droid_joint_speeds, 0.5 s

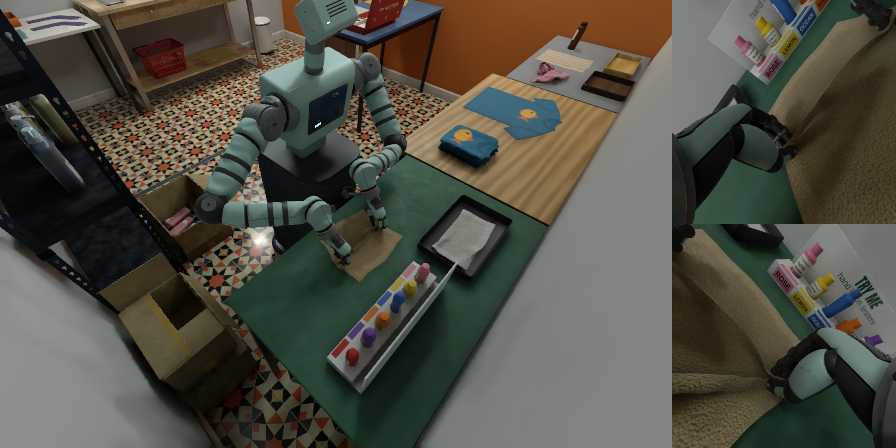R joints 22 69 -35 126 51 -75 80, 432 -285 14, 0 0 -100, 100 4 0, 4, tips 13 24 103, 17 38 104, 4 42 103. L joints 52 5 -60 97 45 -116 106, 425 -98 14, 0 1 -100, -99 15 0, 3, tips 15 -36 101, 18 -53 104, 4 -52 105. Torso joints 227. Base. Camera 777 -708 848, -42 48 -77, 74 67 1

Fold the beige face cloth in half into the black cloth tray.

[0.07, 0.13, 0.08, 0.12, 0.22, -0.11, 0.06, 1.00, 0.000, 0.004, 0.000, -0.003, -0.006, -0.003, 0.000, -0.008, 0.001, 0.01, -0.05, 0.16, 0.11, 0.13, -0.25, 0.01, 1.00, 0.000, -0.002, -0.001, 0.000, 0.003, 0.000, 0.000, 0.003, -0.001, 0.001, 0.000, 0.000, 0.000]
